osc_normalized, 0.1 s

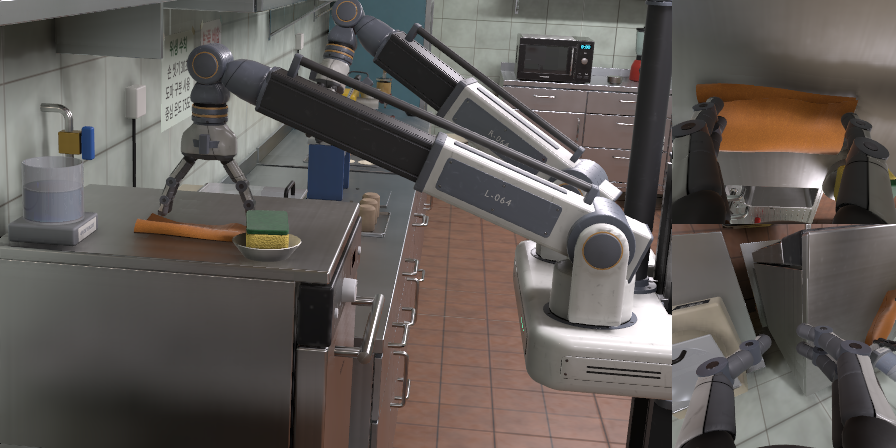R 560 -226 1284, 17 34 -92, 6 93 36, 28, tips 0 -23 146, 12 22 147, -12 22 147. L 693 142 1205, 1 0 -100, -100 0 -1, 126, tips 0 75 145, 12 -74 147, -12 -74 146. Camera 293 1806 1632, 11 -96 -25, -99 -12 4

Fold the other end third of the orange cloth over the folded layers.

[0.000, 0.000, 0.000, 0.000, 0.000, 0.000, 0.56, 0.000, 0.000, 0.000, 0.000, 0.000, 0.000, 0.000, 0.000, 0.000, -0.030, -0.010, 0.096, 0.000, 0.000, 0.000, -1.00, 0.000, 0.000, 0.000, 0.000, 0.000, 0.000, 0.000, 0.000, 0.000]
